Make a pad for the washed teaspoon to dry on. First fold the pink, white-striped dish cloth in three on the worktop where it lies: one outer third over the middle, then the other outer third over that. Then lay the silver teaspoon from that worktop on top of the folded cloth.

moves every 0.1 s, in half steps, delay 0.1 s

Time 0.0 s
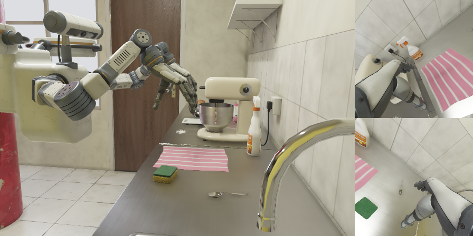C511 R498536469500600500599500487096t515488623i521606624m504606625r487607622l472604602e435527434 L505535587500600501401500512096t515512623i521394624m504394625r487393622l472396602e444526632

hold
Lm500502500
Li498500500m500519499r500511501l500502501
Li496500500m500544485r500542494l502524507
Li495500500m501554462r502563467l506554496
Lm502539457r503549448l507560468
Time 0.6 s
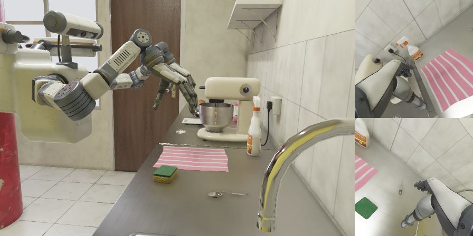C511 R498536469500600500599500487096t515488623i521606624m504606625r487607622l472604602e435527434 L505535587500600501401500512080t515512623i517394624m505440608r488440612l475425609e444526632

Li498500500m502516470r502521458l505536455
Lm501504488l501510466
Lm500501494
Lm500500496r500500498l500498495
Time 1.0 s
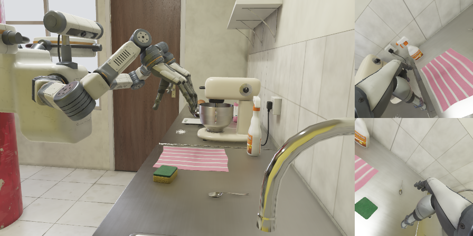C511 R498536469500600500599500487096t515488623i521606624m504606625r487607622l472604602e435527434 L505535587500600501401500512072t515512623i515395624m506457577r490461570l478462563e444526632

Rm500498500 Lr500500498l500499497
Ri498500500m500481499r500489501l500498501 Lr500500498l501500498
Ri496500500m500456485r500458494l502476507 Lr500500498
Ri495500500m502446462r502437467l506446496
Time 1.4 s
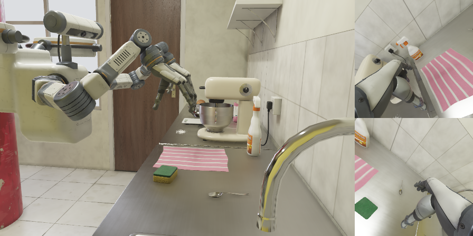C511 R498536469500600500599500487091t515488623i519605624m504582622r487588622l472597606e435527434 L505535587500600501401500512072t515512623i515394624m506456575r490461568l479461560e444526632

Rm502461457r503451448l507440468
Ri498500500m502484470r502479458l505464455 Lr500499499
Rl501490466
Rm500499494
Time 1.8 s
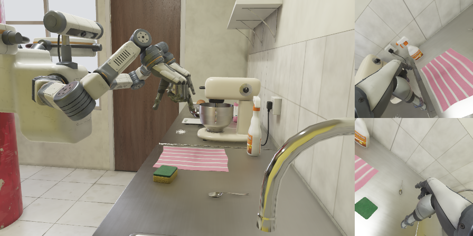C511 R498536469500600500599500487071t515488623i515605624m506544578r490539571l479538566e435527434 L505535587500600501401500512072t515512623i515394624m506456575r490460567l479461560e444526632

Rt500501500i500499500m500500496r500501495l500501494 Lt500499500i500501500
R499502510501498501500t500512501i500489501 L504502501t500488502i500511502
R497506527504498501500t500515501i500487501 L510506501t500486501i500513501
R499512550507496501500t500514501i500485501 L518512500499498501500t500486501i500515501
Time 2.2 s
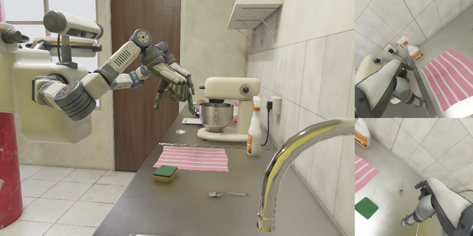C511 R498537472499600502599501488056t515498624i515595625m506544575r490540566l478539560e435528435 L506535587500600501401500512057t515502625i515405625m506456575r490460567l479461560e444526632

R498516571510492501500t500513500i500486500 L527516503497498500500t500489500i500512500
R496518585513490501500t500513500i500487500 L533520505497498500500t500488500i500512500
R494520594513490501500t500513500i500488500 L536522505497498500500t500487500i500511500
R494520597514490502500t500511500i500495500 L537522504497498500500t500489500i500511500
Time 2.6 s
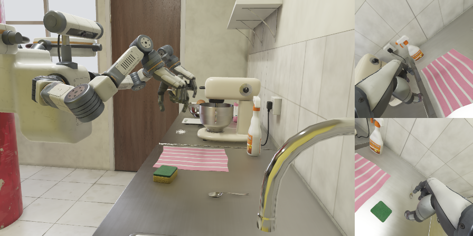C511 R497540490498600510600502495031t515514624i515578625m506544575r490540566l478539560e441530440 L512540588499600499401500511034t515487625i515421625m506456575r490460567l479461560e446528630

R496520598514490502500t500502500i500495500 L538520502497498500500t500492500i500505500
R497520596516488501500t500502500 L538520502497496500500t500498500i500504500
R496522598516488501500t500499500i500499500e530524545 L537522504497496500500t500502500i500501500
R496522598514490502500t500510498i500491498m500500498r500500499l500500499e530526551 L537522504497498500500t500495499i500508499m500500499r500500499l500500499
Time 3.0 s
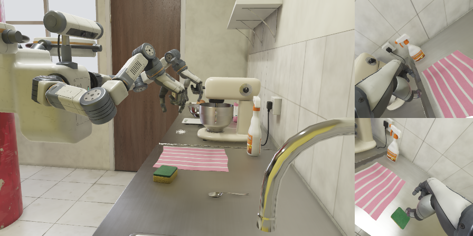C511 R496545511496598520600503503025t515519625i516574625m506544574r490540566l478539560e448534449 L520544588499600496400499509025t515481625i516427626m506456575r490460567l479461560e449530627

R497520599514490502500t500501500i500499500m500500499r501500500l501500500 L537522504496498499500t500499500i500501500l500499500
R496522598514490502500t501509499i501492499m500500499r500500499l501500499 L537522504t500492499i500506499m500500499r500500499l500500499
R494522597516490501500t500498501i500503501m500500501r500500501l500500501 L537522504499498499500t500501500i500497500m500500501l500500501
R494520597516490501500 L537520504497496500500t500501500m500500501
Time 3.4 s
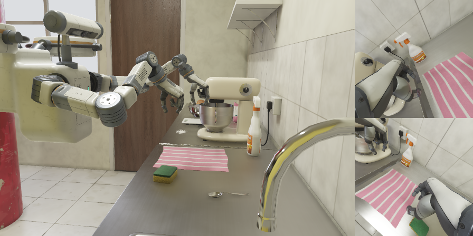C511 R495550533493595530599504511015t516525624i516568625m506544573r490540566l479539559e453538461 L529549589499600494400499507018t515476624i516431625m506456574r490460566l479461559e452531624

R496522598516488501500i499504501 L537520504497496500500
R497522599516488501500t500498500 L537522504497498500500
R497520596514490502500e511522560 L537522504497498500500
R497520596514490502500e507526565 L539522505497496500500
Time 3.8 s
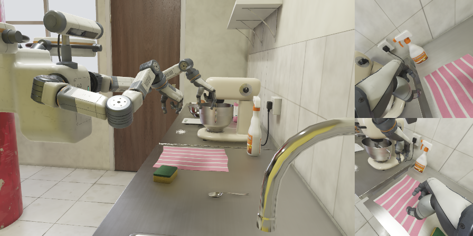C511 R494554555489591539598503520021t515521624i515572626m506544574r490540567l478539560e456541473 L537554590498600492400498505022t515478624i516428625m506456574r490460566l479461560e456532620

R496522598516490501500 L539520505
R496522598516490501500 L538520502497498497500
R496522598516490501500e504492552 L538520502496498499500
R495520592514490502500e507474544 L536520505497496500500
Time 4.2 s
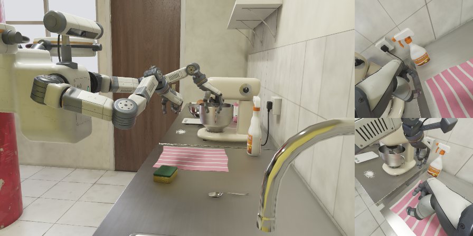C511 R493559577484586548596502528022t515521624i515572626m506544574r490540567l478539560e457543487 L545558590498599489400498504022t515478624i516428625m506456574r490460566l479461560e460532614

R498518581513492501500e505472539 L531518504
R498514562510494501500e503474532 L524514503499498499500
R498510544507496501500e503476524 L517508502
R500506524506498500500e502486513 L510504501
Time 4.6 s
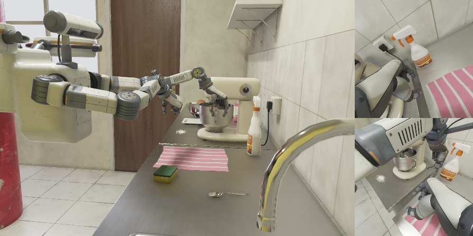C511 R492562592480582553594501533022t515521624i515572626m506544574r490540567l478539560e458538494 L551561591498599488400498502022t515478624i516428625m506456574r490460566l479461560e463532609

R500502508
hold
hold
R500500500 L500502500
R500504500 L500506500
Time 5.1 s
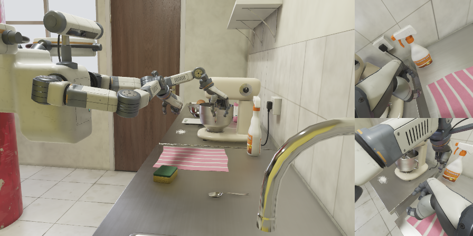C511 R492562593481582554594500534022t515521624i515572626m506544574r490540567l478539560e458537495 L551562591498599488400499502022t515478624i516428625m506456574r490460566l479461560e463532608

R500516500e500514500 L500516500e500512500
R500530500e500528500 L500530500e500526500
R501542499e500538500 L500544500e499536501
R500542500e500536500 L500540500e499536501
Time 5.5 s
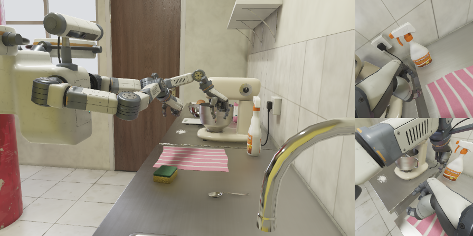C511 R492567593481582554594500534022t515521624i515572626m506544574r490540567l478539560e458543494 L551567591498599488400499502022t515478624i516428625m506456574r490460566l479461560e463537608

R500536500e500532500 L500534500e500534500
R500530500e501530501 L500530500e501530499
R500530500e501532501 L500532500e500532500
R500534500e501536501 L500534500e500536500
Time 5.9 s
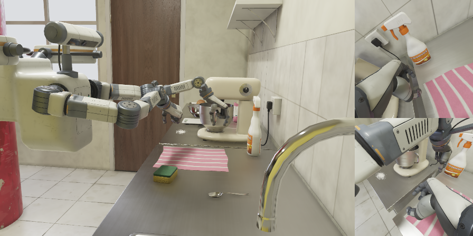C511 R492575593481582554594500534022t515521624i515572626m506544574r490540567l478539560e458550494 L551574591498599488400499502022t515478624i516428625m506456574r490460566l479461560e463544608

R500536500e501538501 L500536500e500538500
R500540500e500542500 L500540500e500542500
R500540500e500542500 L500542500e500542500
R500540500e500540500 L500542500e501540499
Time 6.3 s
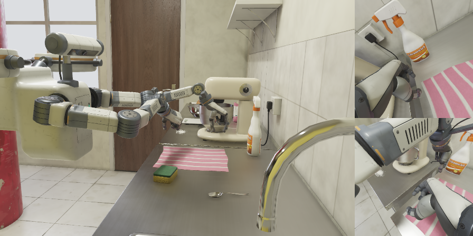C511 R492583593481582554594500534022t515521624i515572626m506544574r490540567l478539560e458559494 L551583591498599488400499502022t515478624i516428625m506456574r490460566l479461560e463553608

R500538500e500538500 L500538500e501538499
R500530500e501532501 L500528500e501532499
R500514500e501520501 L500514500e501520499
hold
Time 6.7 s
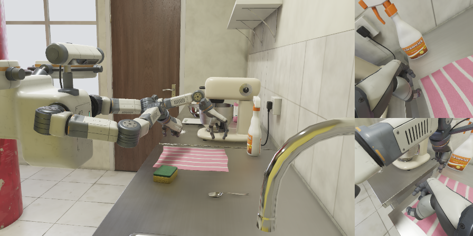C511 R492591593481582554594500534022t515521624i515572626m506544574r490540567l478539560e458565494 L551590591498599488400499502022t515478624i516428625m506456574r490460566l479461560e463560608

hold
hold
L500502500
R500504500 L500502500
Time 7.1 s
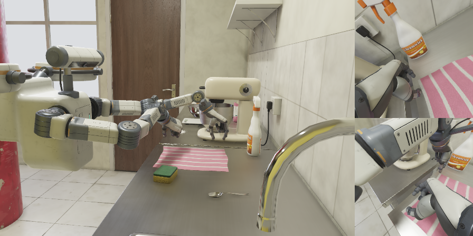C511 R492590593481582554594500534022t515521624i515572626m506544574r490540567l478539560e458565495 L551590591498599488400499502022t515478624i516428625m506456574r490460566l479461560e463560608

R499514499e501498496 L499514499
R500528497e502494491 L499528499
R500536494e502496489 L499538499
R500540494e502496491 L500542500
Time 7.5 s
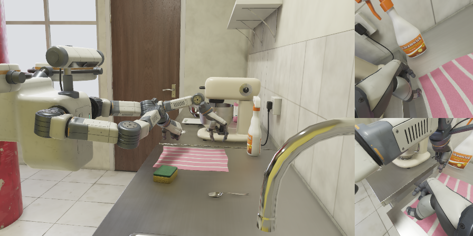C511 R492595593481582554594500534022t515521624i515572626m506544574r490540567l478539560e458565493 L551595591498599488400499502022t515478624i516428625m506456574r490460566l479461560e463562609

R501538496 L500540500
R500532497 L500534500
R499526499 L500526500
R500524500 L499524499
